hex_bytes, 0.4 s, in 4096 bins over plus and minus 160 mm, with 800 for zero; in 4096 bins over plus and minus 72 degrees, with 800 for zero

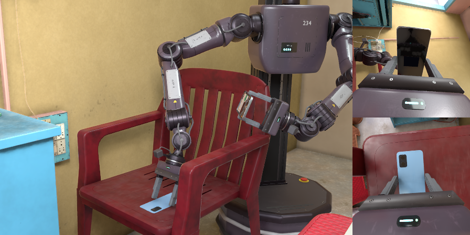R -41 621 1342, -29 91 -31, -73 0 69, 74. L 229 290 1330, -93 -37 5, 37 -93 4, 75. Camera 1056, 0 24 97, 100 0 0

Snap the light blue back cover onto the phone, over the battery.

8247FF7A47FF8058036708057F9801800800800686
